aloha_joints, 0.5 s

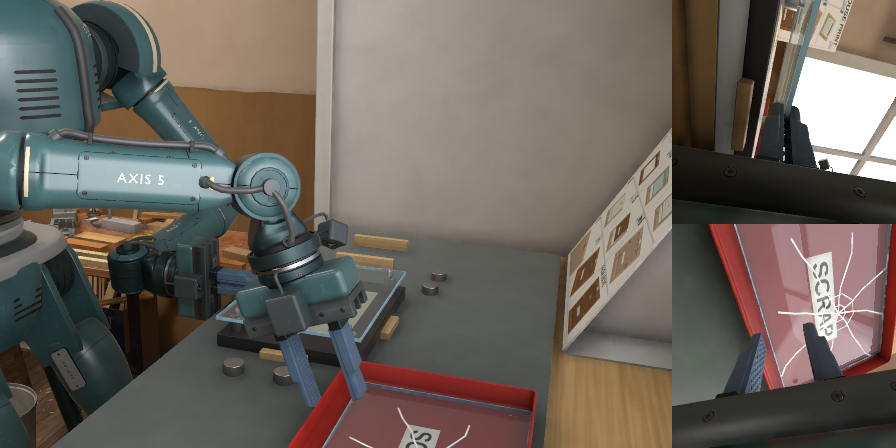R joints 81 43 -89 77 73 -67 -53, 618 -273 77, 35 1 -94, 94 1 35, 38. L joints 39 17 -101 106 -54 -98 7, 418 11 52, 100 2 1, -1 0 100, 3. Torso joints 419. Base. Camera 810 -882 431, -29 91 -28, 95 31 2
[0.675, 0.298, -1.755, 1.842, -0.943, -1.717, 0.127, 0.03, 1.411, 0.749, -1.546, 1.343, 1.266, -1.167, -0.933, 0.35, 0.419, 0.000, 0.000, 0.000]

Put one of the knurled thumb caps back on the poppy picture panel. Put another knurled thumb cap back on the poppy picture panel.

[0.659, 0.301, -1.764, 1.867, -0.959, -1.738, 0.114, 0.15, 1.431, 0.795, -1.534, 1.444, 1.239, -1.192, -0.843, 0.35, 0.419, 0.000, 0.000, 0.000]
